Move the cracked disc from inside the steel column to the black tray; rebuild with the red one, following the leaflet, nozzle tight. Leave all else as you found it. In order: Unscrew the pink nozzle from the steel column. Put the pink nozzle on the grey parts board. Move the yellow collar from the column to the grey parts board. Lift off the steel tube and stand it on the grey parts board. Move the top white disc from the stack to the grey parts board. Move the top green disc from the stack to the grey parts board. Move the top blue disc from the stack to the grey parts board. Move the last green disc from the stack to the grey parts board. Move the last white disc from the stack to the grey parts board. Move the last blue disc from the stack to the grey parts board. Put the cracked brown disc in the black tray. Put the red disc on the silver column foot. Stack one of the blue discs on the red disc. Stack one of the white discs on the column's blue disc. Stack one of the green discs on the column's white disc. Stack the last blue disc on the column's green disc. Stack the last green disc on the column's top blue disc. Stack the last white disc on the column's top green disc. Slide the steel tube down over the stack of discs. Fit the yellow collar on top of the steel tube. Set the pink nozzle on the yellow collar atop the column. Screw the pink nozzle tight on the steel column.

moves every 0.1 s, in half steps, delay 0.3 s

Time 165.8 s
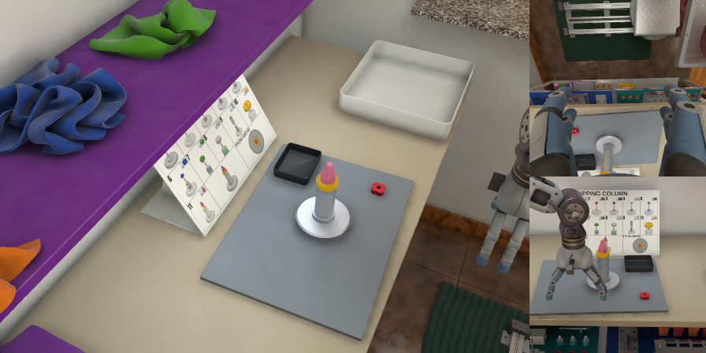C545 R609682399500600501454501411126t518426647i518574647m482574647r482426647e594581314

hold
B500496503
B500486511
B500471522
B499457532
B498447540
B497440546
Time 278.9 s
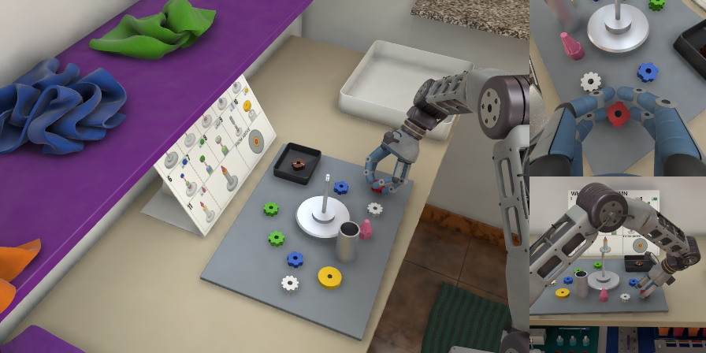C545 R569725477450580465442500582000t518492641i518504639m482524646r482477646e605624420

R445432465500478500500
R443432462498476501500m500495499r500505499
R441432460498476501500
R441432460500476500500m500494499r500506499
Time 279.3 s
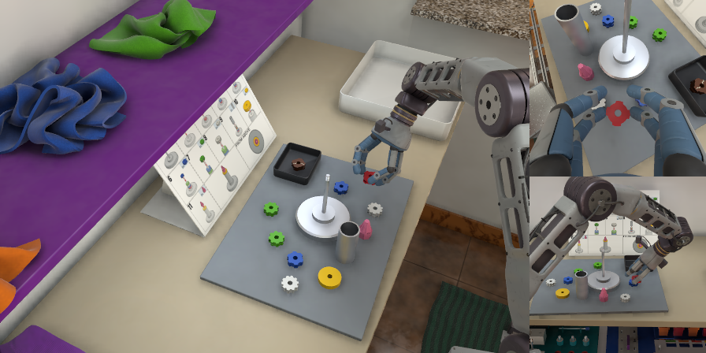C545 R560711470455580460433500574028t518478647i518521646m482525647r482475647e599617414

R440432459500476500500
R439436457498476501500m500493498r500507498
R437446458498476501500m500493498
R439456460500476500500r500507498
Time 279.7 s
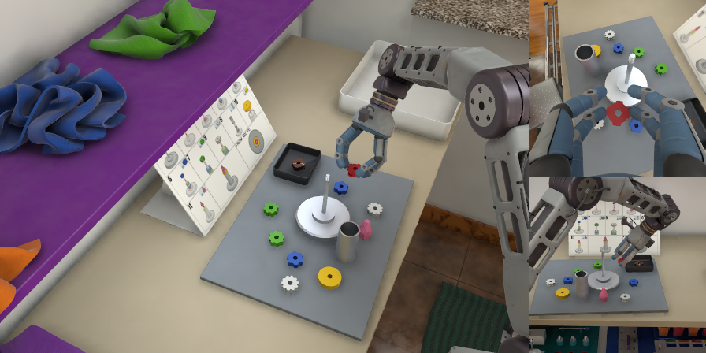C545 R548697462463580453421500561028t518478646i518522646m482525647r482475647e592612407

R453488468500482500500m500492498r500508498
R474516480498490501500
R491522492
Rm500491497r500509497
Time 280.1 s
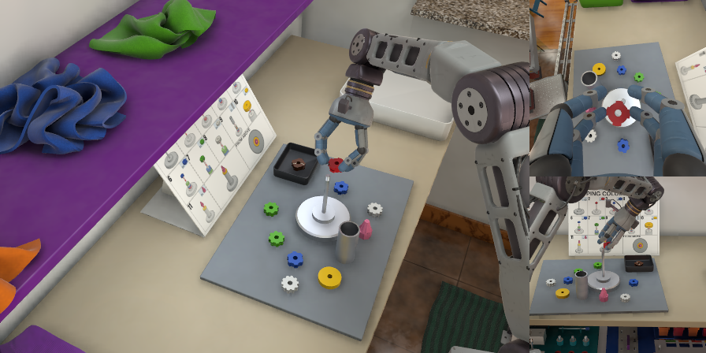C545 R535685453472580447411500546028t518478646i518522646m482525647r482475647e585609402

R500500500500500500500
Rm500490497
Rr500510497
hold
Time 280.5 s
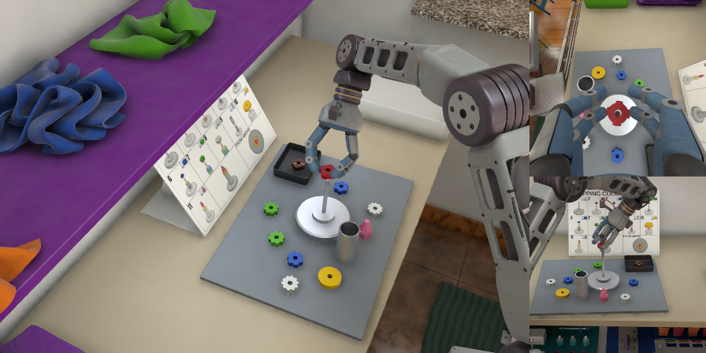C545 R532688450474580445409500542028t518478646i518522646m482525647r482476647e583610402

Rm500489497
hold
Rt500498500i500502500m500490497r500509497
R501502502
R503506500
R502508499
R500510500
R500512500
R500512500
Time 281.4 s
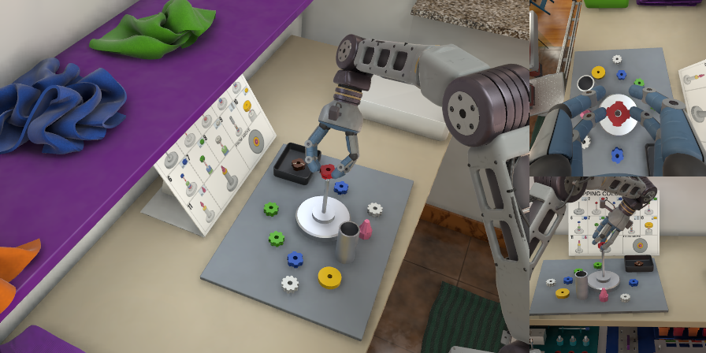C545 R532688450474580445409500542032t518476646i518524646m482524647r482476646e583610402

R500508500r500509498
hold
hold
hold
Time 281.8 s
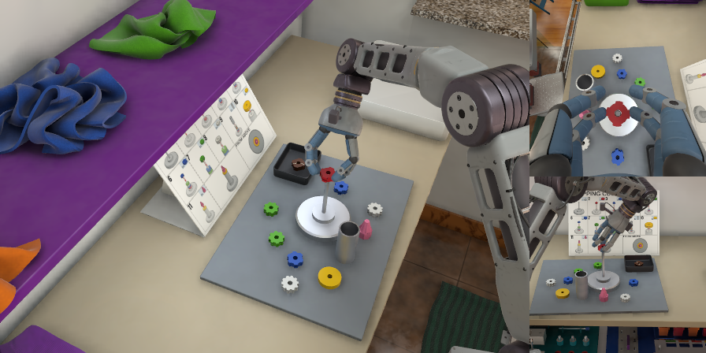C545 R532690450474580445409500542032t518476646i518524646m482524647r482476646e582610402

R502522499
R502548499r500510498
R500574500
R500586500
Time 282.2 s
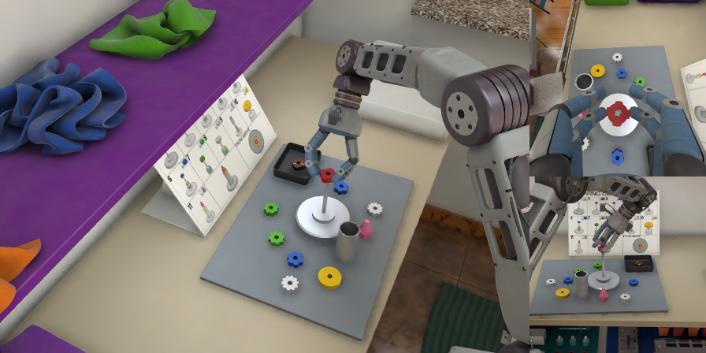C545 R532691450474580445409500542032t518476646i518524646m482524647r482475647e582610402

R499592498
R499588498
R502570499r500510497
R502548499m500490497
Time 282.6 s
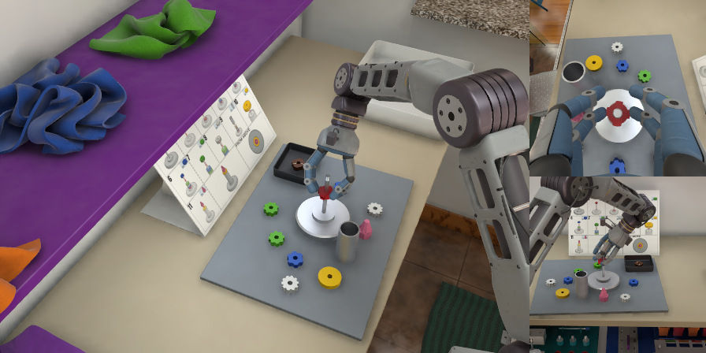C545 R532707450474579445409500542032t518476646i518524646m482524647r482475647e581615406

R500524500
hold
Rm500490497
hold
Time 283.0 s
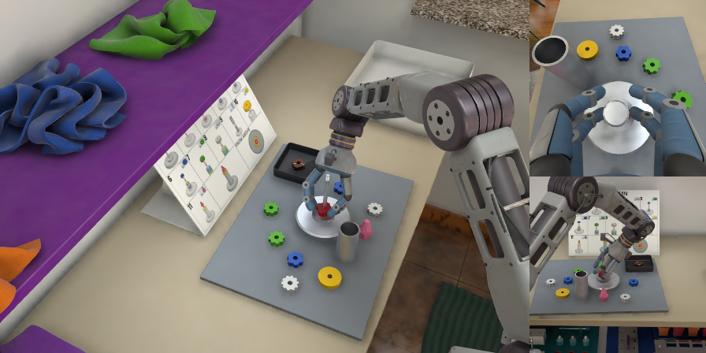C545 R532720450474579445409500542032t518476646i518524646m482525647r482476646e579620411

Rt500498500i500503500m500492497r500507498
R500500500t500495500i500506500m500496497r500503498
R500498500t500491500i500509500m500501498r500498498
Rt500490500i500511500m500506499r500493499
Rt500489500i500511500m500512500r500487500
Rt500491500i500510500m500515501r500485501
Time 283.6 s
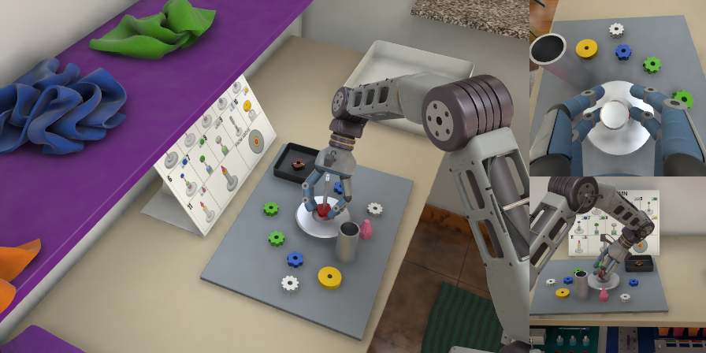C545 R532721450474580445409500542037t518473646i518526646m482525646r482475646e579621411

R500496500i500506500r500489501
R501482502m500507501
R505470509
R518472534
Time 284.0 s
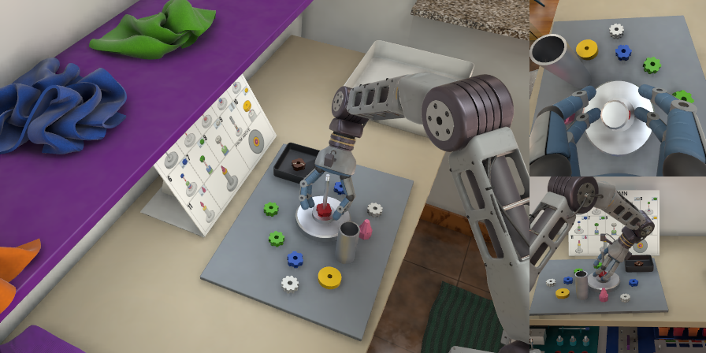C545 R532720450474580445409500542062t518461647i518539646m482535645r482464646e579620411

R531486563
R539500579
R540510581
R540516581
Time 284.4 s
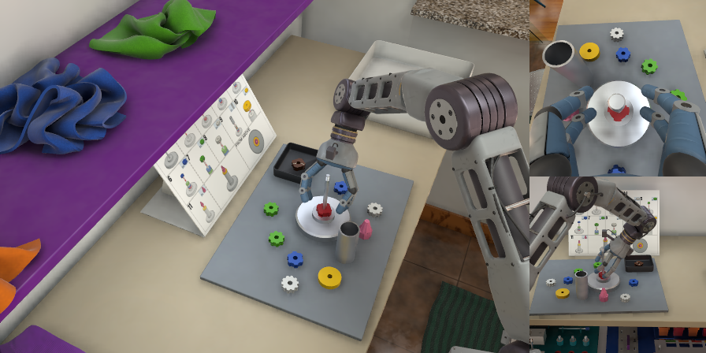C545 R533716453474580445409500542067t518458646i518541646m482542646r482458646e580620411

R538522575
R525530552
R513534525
R504522507
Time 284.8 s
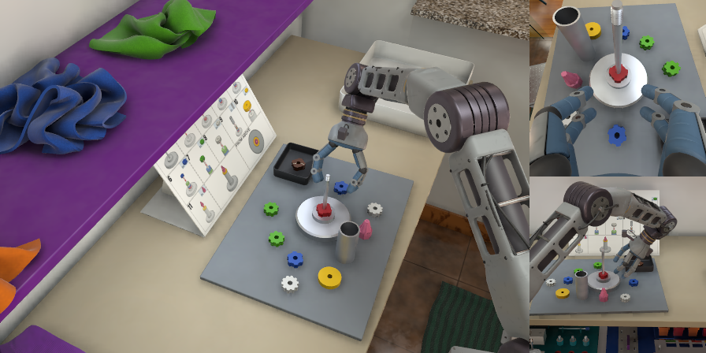C545 R542717470474579445409500542067t518458646i518541646m482542646r482458646e584632421

hold
hold
hold
hold
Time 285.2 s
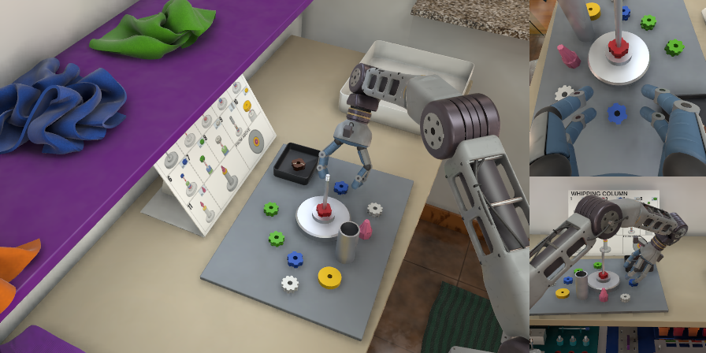C545 R546722477474579445409500542067t518458646i518541646m482542646r482458646e585640427

R500518500t500504500i500496500m500496500r500504500
R502534499t500507500i500493500m500493500r500507500
R500534497t500510500i500490500m500490500r500510500
R500522500t500511500i500489500m500489500r500511500
R500512500t500511500i500488500m500488500r500512500
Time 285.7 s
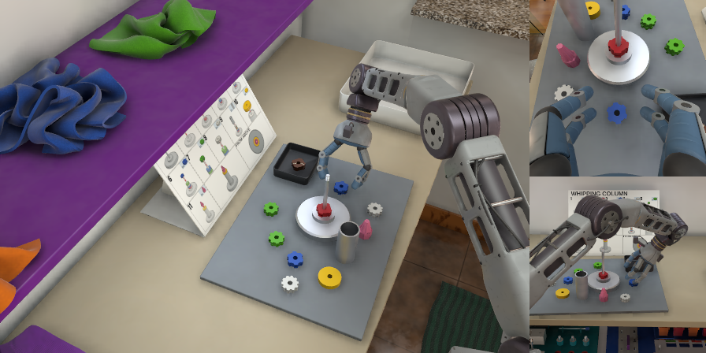C545 R546723477474580445409500542066t518459647i518541646m482541646r482459646e585641427

Rt500503500i500496500m500496500r500504500
Rt500512497i500483496m500483496r500517496
Rt500502500i500498500m500499500r500501500
Ri500499500m500498500r500502500
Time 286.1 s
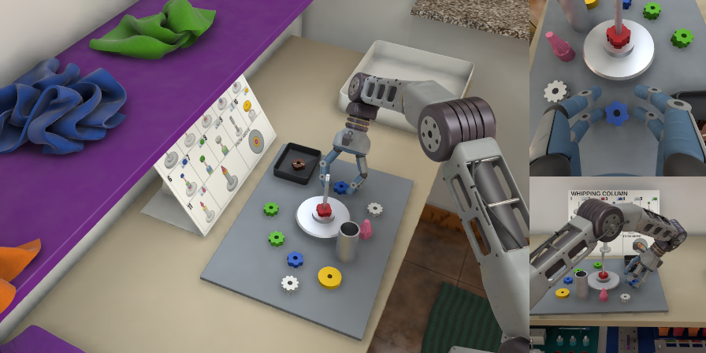C545 R546729477474580445409500542041t518472647i518529647m482529646r482471646e585643428

R500496500t500507498i500489497m500484496r500516496
R500480500t500518493i500475489m500471489r500529489
R500458500t500518492i500474488m500470487r500530487
R499436498t500491504i500512505m500498501r500501501
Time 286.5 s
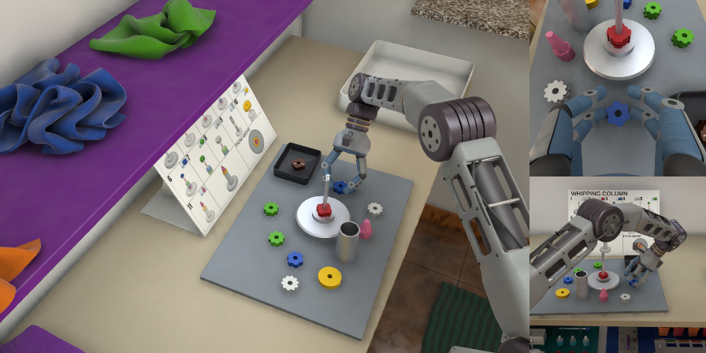C545 R546729477474580445409500542028t518477646i518522646m482526646r482475646e585643428

R496424495t500486506
R494416492i500518507
R491414486
R488414476m500496499r500504499
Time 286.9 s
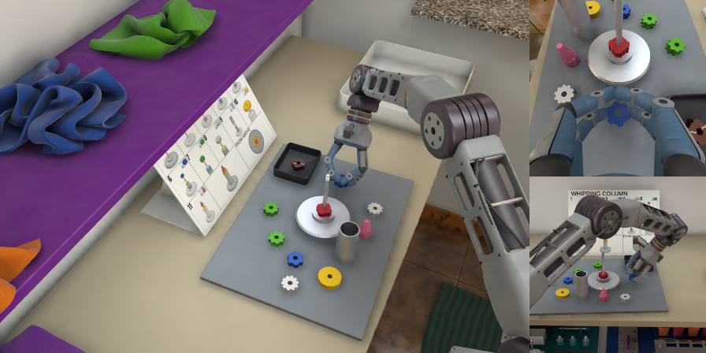C545 R546721477474580445409500542000t518489642i518504640m482524646r482476646e585639426

R482416466
R474426449m500495499r500505499
R464436434r500505499
R459450422m500494498r500506498
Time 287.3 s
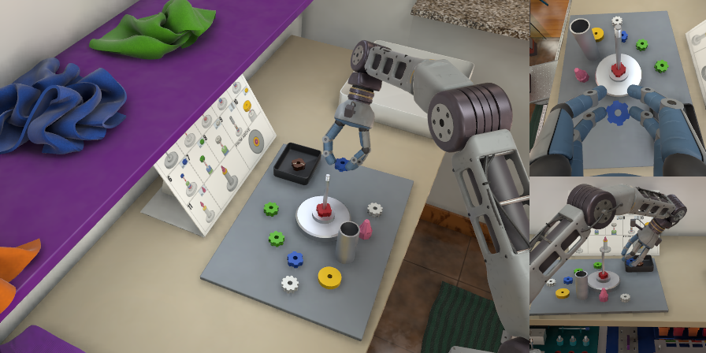C545 R544703474474580445409500542028t518477647i518522647m482525648r482475647e586630420

R458464421
R467482434m500494498r500507498
R477498457m500493498
R488504479
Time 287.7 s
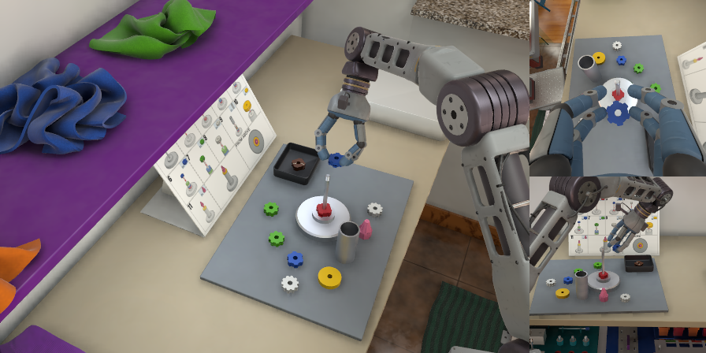C545 R537689461474580446409500542029t518477647i518522647m482525647r482475647e584616409

R496502493r500507498
Rm500492498r500508498
hold
Rr500509498
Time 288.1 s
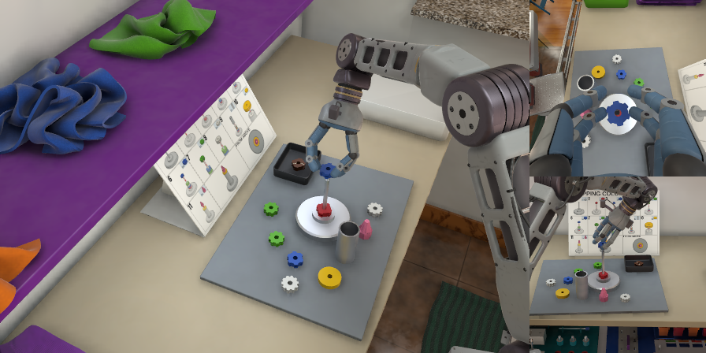C545 R532688450474580445409500542029t518477647i518522647m482524647r482475647e582610402

Rm500491498
Rm500491497
Rr500509498
Rt500498500i500502500m500492497r500508498
R500502500
R502504499t500499500
R502508499
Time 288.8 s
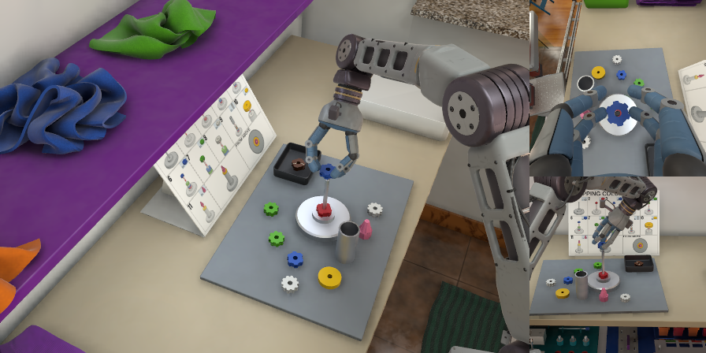C545 R532688450474580445409500542029t518477647i518522647m482524647r482476647e582610402

R500510500m500492498
R500512500
R500512500r500508497
R500508500
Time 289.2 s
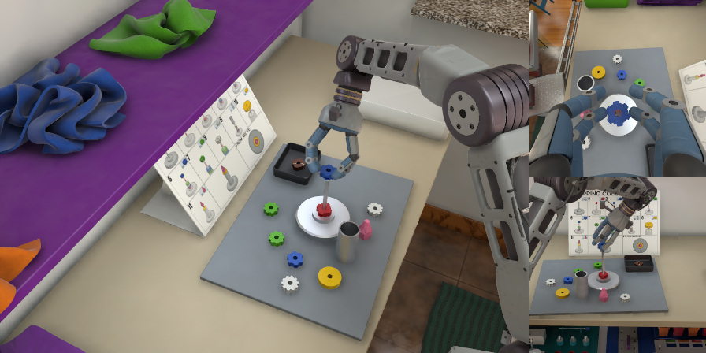C545 R532689450474580445409500542032t518476647i518524647m482524646r482476647e583610402

hold
hold
R500520500
R500542500
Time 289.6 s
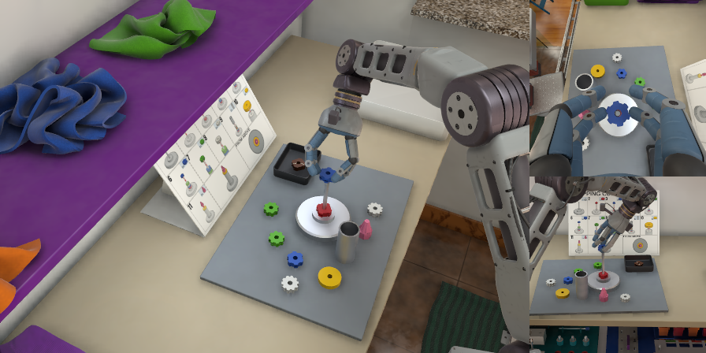C545 R532691450474580445409500542032t518476647i518524647m482524646r482476646e582610402

R500566500r500508498
R502576499m500492499
R502584499
R500580500
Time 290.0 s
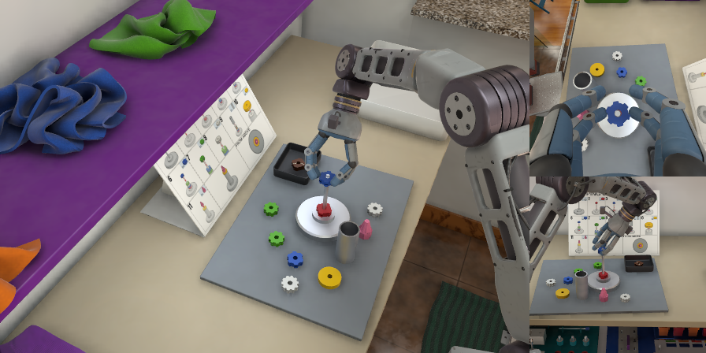C545 R532695450474580445409500542032t518476647i518524647m482524646r482476646e582612404

R500562500
R500540500
R500518500m500492498r500508499
hold
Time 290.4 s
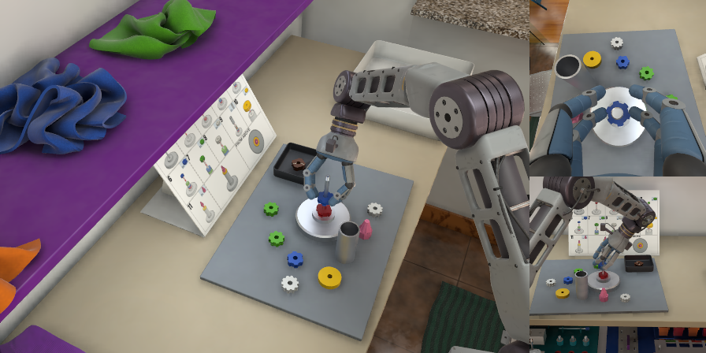C545 R532712450474579445409500542032t518476647i518524647m482525647r482476646e580617408

hold
hold
hold
Rt500497500i500503500m500495498r500505498
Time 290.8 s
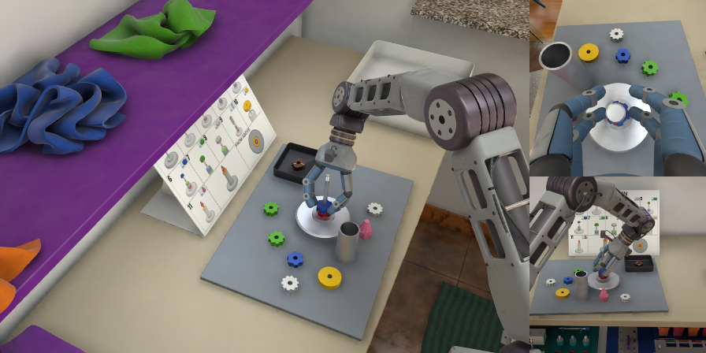C545 R532717450474579445409500542032t518476647i518524647m482524647r482475647e579619410

R500498500t500494500i500507500m500499498r500501499
Rt500491500i500510500m500504498r500496499
Rt500490500i500511500m500510499r500491499
Rt500489500i500511500m500515500r500486500
R500496500t500491500i500509500m500514501r500486501
R500478500
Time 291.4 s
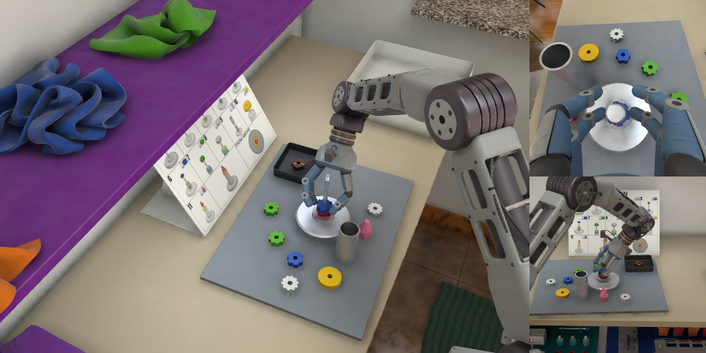C545 R532717450474580445409500542044t518470647i518530647m482526646r482474646e579619410

R505460506
R517456530
R533466556
R551492572
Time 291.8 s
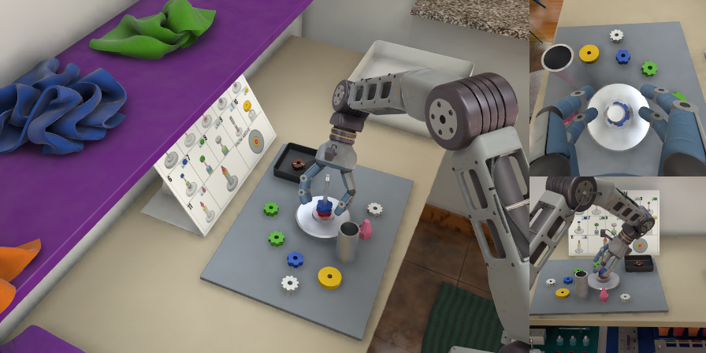C545 R532715450474580445409500542066t518458647i518541647m482541646r482460647e579618409

R564516572
R578530542
R591534503
R594534472
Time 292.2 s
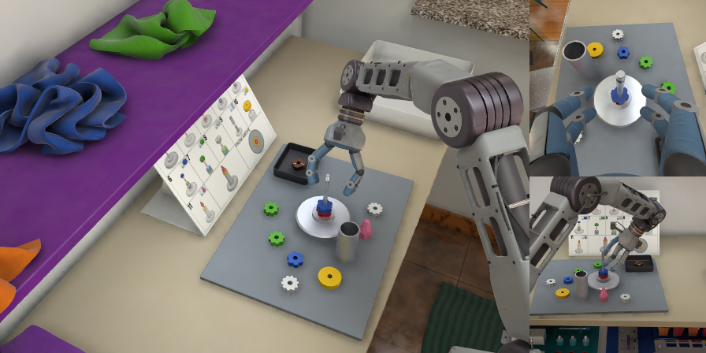C545 R539708460474580445409500542068t518458647i518542647m482542646r482458647e583621413

R584534457
R558536463
R529538479
R512526493
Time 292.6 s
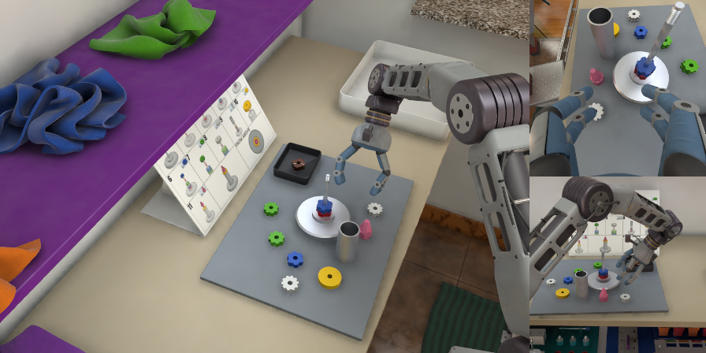C545 R557715463474579445410500543068t518458647i518542647m482542646r482458647e592622416

hold
R500502500
hold
hold
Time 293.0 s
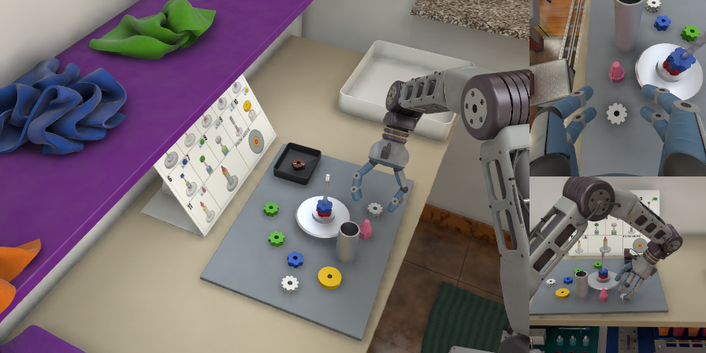C545 R565722458474579445409500542068t518458647i518542647m482542646r482458647e595620416

hold
R500516500t500503500i500497500m500496501r500503500
R500532500t500507500i500493500m500493501r500507500
R499534498t500510500i500490500m500490500r500510500
R499522498t500511500i500489500m500489500r500511500
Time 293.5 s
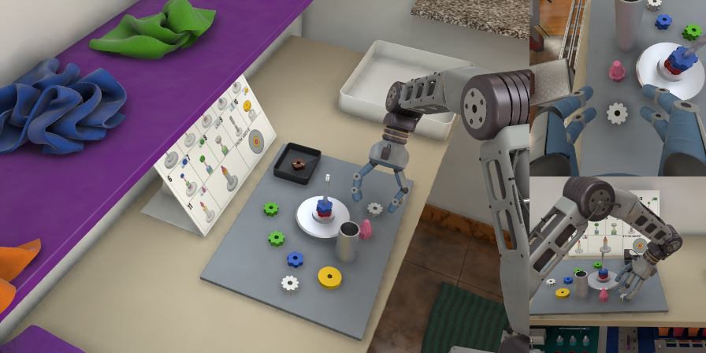C545 R565723458474580445409500542068t518458647i518542647m482542646r482458647e595620416

R500512500t500511500i500488500m500488500r500511500
Rt500502500i500496500m500496500r500504500
Rt500509498i500488497m500488497r500513497
Rt500503500i500498500m500498500r500502500
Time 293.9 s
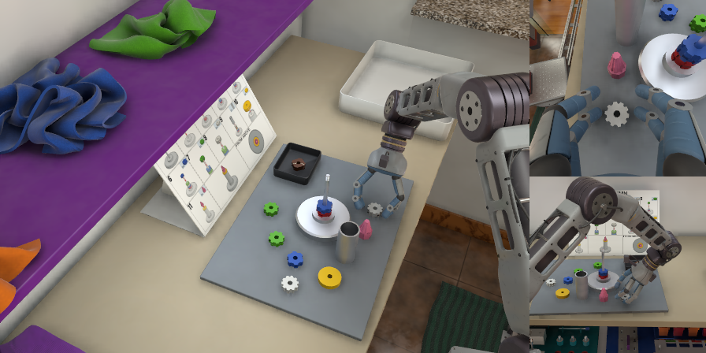C545 R565728458474579445409500542049t518468647i518533647m482533647r482467647e595623418

Rt500502500i500499500m500499500r500502500
R500496500t500508497i500487496m500484495r500516495
R500478500t500518493i500473489m500470488r500530488
R497456500t500519492i500473488m500469486r500531486
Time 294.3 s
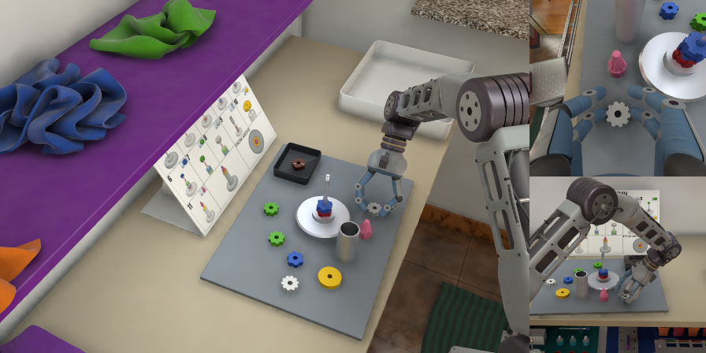C545 R565729458474580445409500542030t518477646i518523646m482525647r482474647e595623418

R492434499t500492504i500511505m500499501r500501501
R482422497t500487506m500499501
R469416494i500518507
R458418490t500496501m500497500r500503500
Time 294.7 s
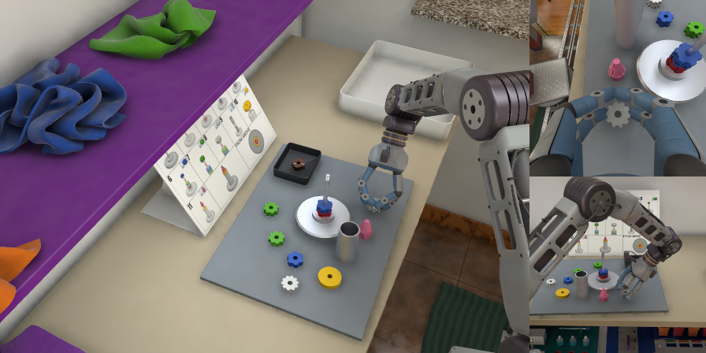C545 R565723458474580445409500542000t518491641i518503638m482523646r482477646e595621416

R447418489m500496499r500504499
R439420488
R430424485m500495499r500505499
R426426483
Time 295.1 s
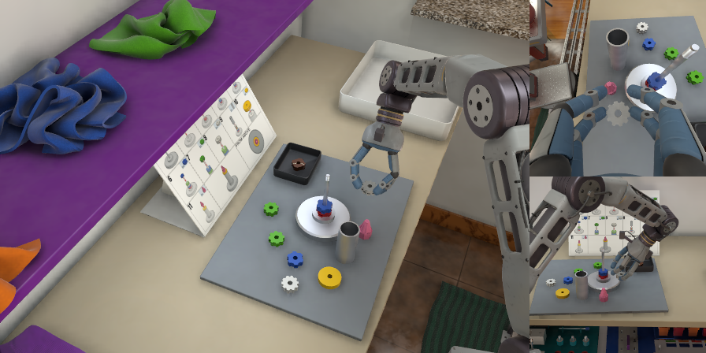C545 R557705456474580445409500542028t518478647i518522647m482525647r482475648e593614409

R421434482m500494499r500506499
R424448483m500494498r500506498
R442486486
R465518492m500493498r500507498
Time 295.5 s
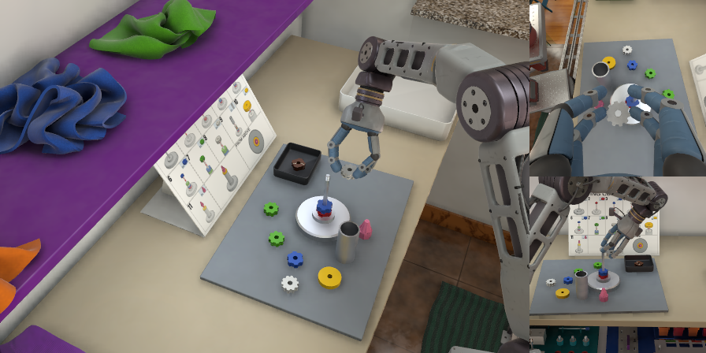C545 R543689453475580445409500542028t518478647i518522647m482525647r482475647e588609403

R486524499
Rr500507498
Rm500492498
Rr500508498
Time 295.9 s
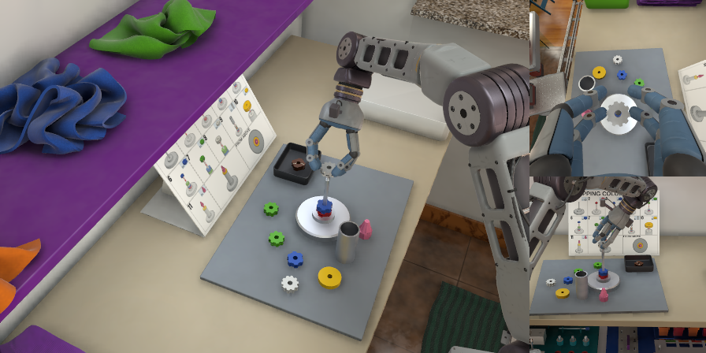C545 R532687450475580445409500542029t518478647i518522647m482525647r482476647e583609401

Rm500491498
hold
Rr500509498
hold
Rt500498500i500502500r500508498
R500502497m500492497
R502504496r500508497
R500508497
R500510500
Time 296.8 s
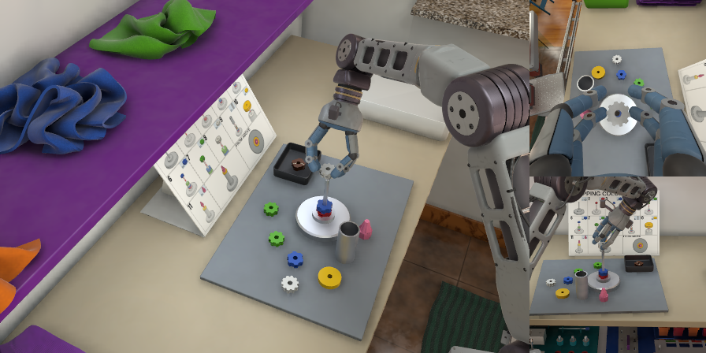C545 R532688450474580445409500542030t518477647i518523647m482524647r482476647e582610402

R500512500
R500512500r500507498
R500508500
hold
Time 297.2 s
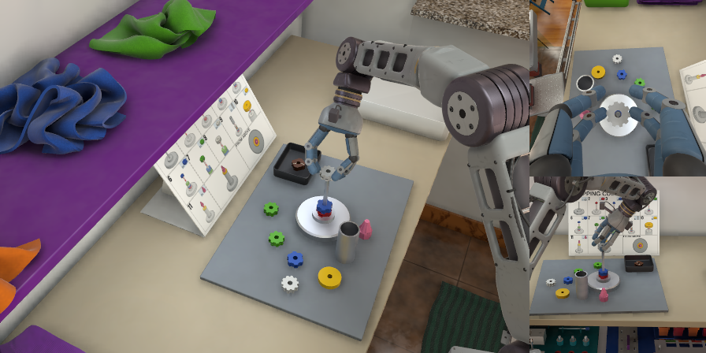C545 R532689450474580445409500542032t518476647i518524647m482524646r482476646e582610402

hold
R500518500
R502536499
R500556500m500492498
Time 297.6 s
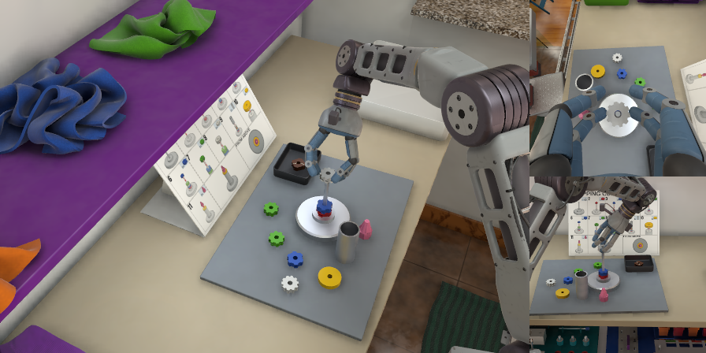C545 R532691450474580445409500542032t518476647i518524647m482524646r482476646e582610402

R500568500
R500576500
R502568499
R502552499
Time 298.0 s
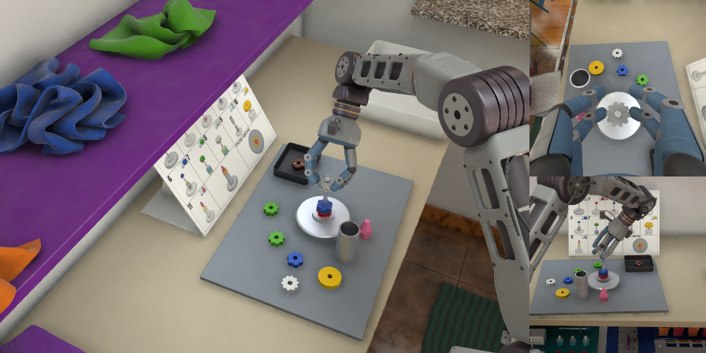C545 R532699450474579445409500542032t518476647i518524647m482524646r482476646e582612404

R500534500r500508499
R500516500
hold
hold
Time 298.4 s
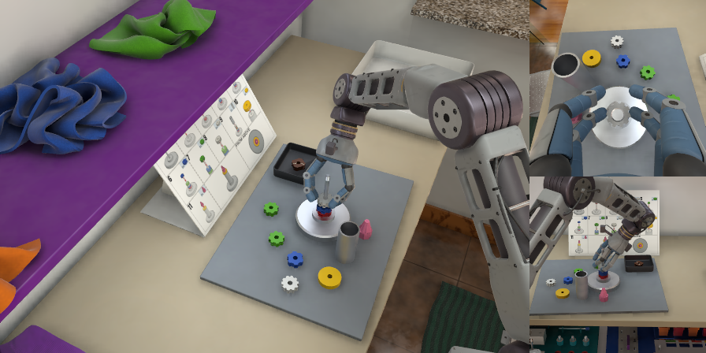C545 R532712450474579445409500542032t518476647i518524647m482525646r482476646e580617408

Rt500497500i500503500m500495499r500504499
Rt500493500i500507500m500499499r500499499
R500498500t500491500i500510500m500504500r500494499
Rt500490500i500511500m500509500r500489499
Rt500489500i500512500m500515500r500485500
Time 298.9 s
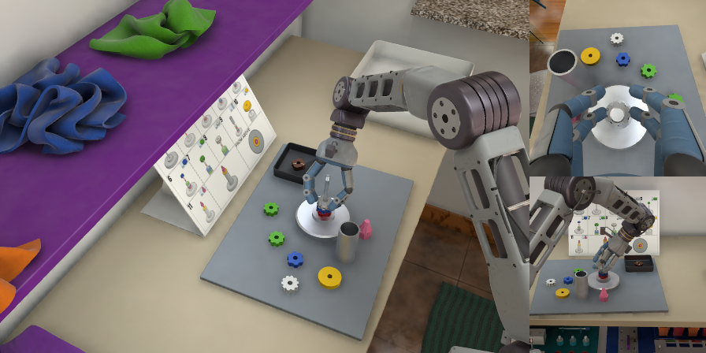C545 R532714450474580445409500542034t518475647i518525647m482525646r482476647e580617409

R500496500m500513500r500487500
R499478498m500509500
R496456498r500497500
R485438494500502500500
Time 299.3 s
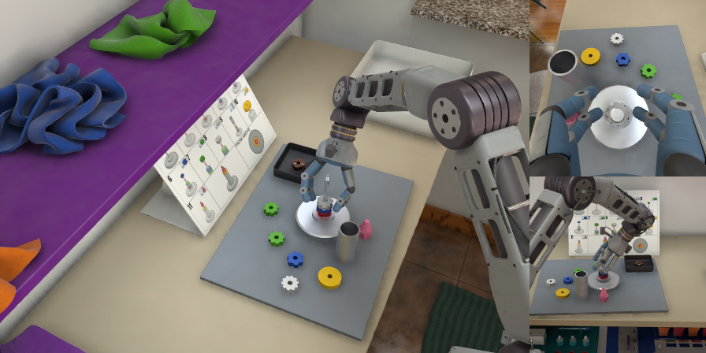C545 R532713450474580445409500542058t518463647i518537647m482533646r482466646e580617409

R471432487500504500500
R447442473500506500500
R427464464499508498500
R413492457499510498500
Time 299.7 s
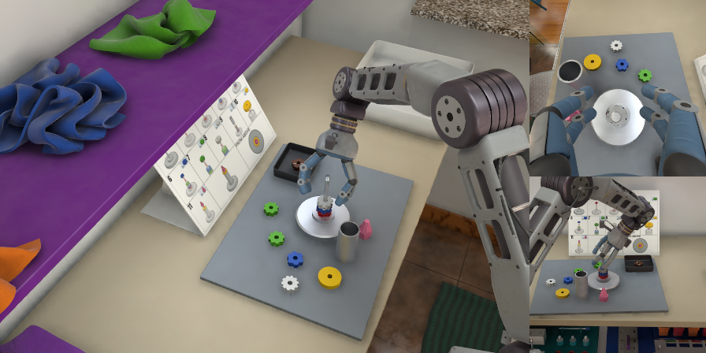C545 R531705449474580445410500543067t518459647i518541647m482542646r482458646e580614406

R413518457500512500500
R425546463501510502500
R443568472500508500500
R462582482498506501500
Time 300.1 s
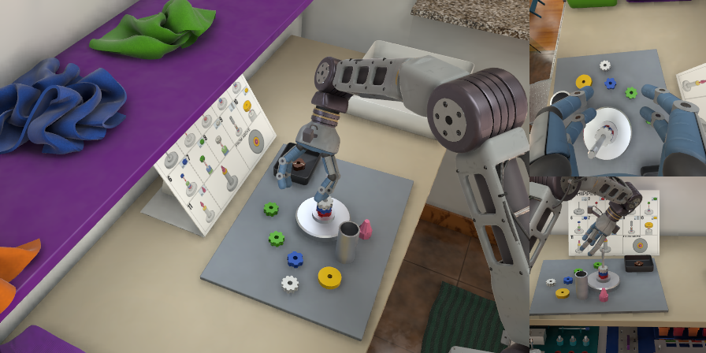C545 R517697442472580447412501548067t518458647i518542647m482542646r482458646e576611399

R478586489
R491576495501502502500
R497558497
R500530500
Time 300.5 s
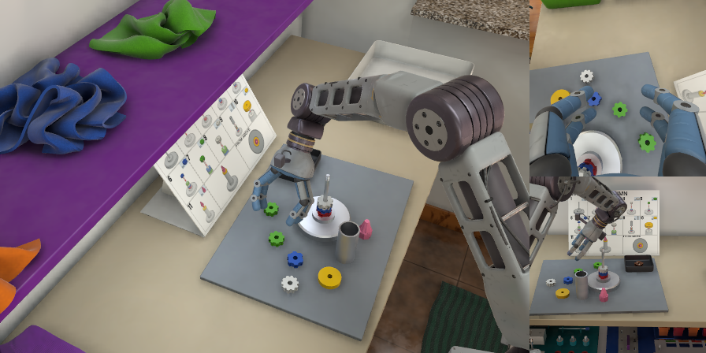C545 R504710436468580448415501553067t518458647i518542647m482542646r482458646e568615400

hold
R500500500
hold
R500500500
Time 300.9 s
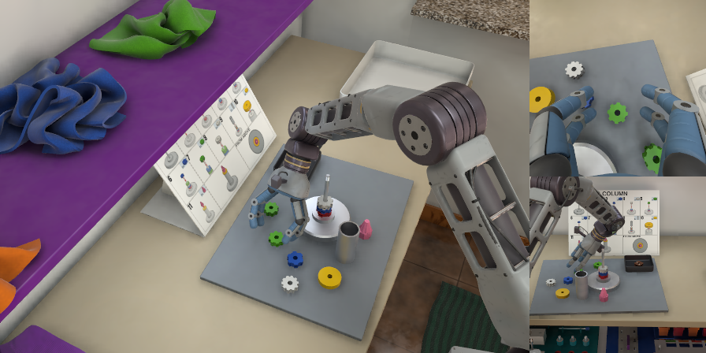C545 R502722435468579449415500553067t518458647i518542647m482542646r482458646e565619403

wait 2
R499518498t500504500i500497500m500496500r500504501
R499532498t500507500i500493500m500493500r500507501
R499534498t500510500i500490500m500490500r500510500
R502522499t500510500i500489500m500489500r500511500
R500514500t500511500i500488500m500488500r500512500
